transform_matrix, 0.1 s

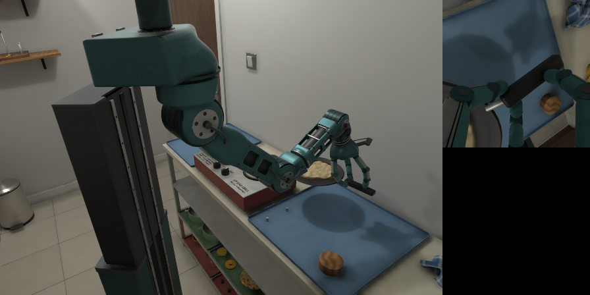R 516 351 183, 25 -24 -94, -25 -95 18, 44, tips 0 -22 152, 45 26 154, -15 9 152. Base. Camera 258 -567 789, -18 87 -46, 98 16 -7
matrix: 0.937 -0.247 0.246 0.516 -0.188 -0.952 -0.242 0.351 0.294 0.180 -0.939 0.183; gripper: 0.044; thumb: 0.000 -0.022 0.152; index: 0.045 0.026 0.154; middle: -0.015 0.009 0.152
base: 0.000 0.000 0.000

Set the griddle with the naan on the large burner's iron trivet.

matrix: 0.939 -0.245 0.242 0.510 -0.189 -0.954 -0.231 0.354 0.287 0.171 -0.942 0.187; gripper: 0.029; thumb: -0.002 0.004 0.138; index: 0.043 0.025 0.155; middle: 0.010 -0.020 0.127
base: -0.046 -0.002 0.112
